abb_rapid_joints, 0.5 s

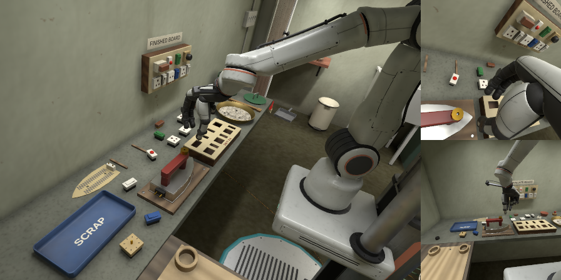R joints -20 -6 127 -59 51 71, 535 73 191, 1 0 -100, 82 -57 0, 50, tips 22 32 176, 33 102 178, 9 103 177, -14 57 93, -31 55 84. Torso joints 487. Camera 256 733 642, 26 -79 -56, -89 -41 17
MoveAbsJ [-20.3,-5.6,127.2,-58.6,51.5,70.8], vmax, fine, tool0;
g_MoveTo 49.5;
Set_thumb [21.5,31.6,176.2];
Set_index [33.5,102.1,178.0];
Set_middle [8.5,102.7,177.4];
Set_ring [-14.0,56.9,93.4];
Set_little [-30.5,55.4,84.2];
Set_torso [486.8];

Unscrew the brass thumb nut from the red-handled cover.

MoveAbsJ [-27.0,-0.4,121.6,-62.2,64.9,80.5], vmax, fine, tool0;
g_MoveTo 54.2;
Set_thumb [21.1,28.7,176.7];
Set_index [33.4,103.9,178.5];
Set_middle [8.5,104.7,177.8];
Set_ring [-13.9,57.1,93.1];
Set_little [-29.9,55.5,84.5];
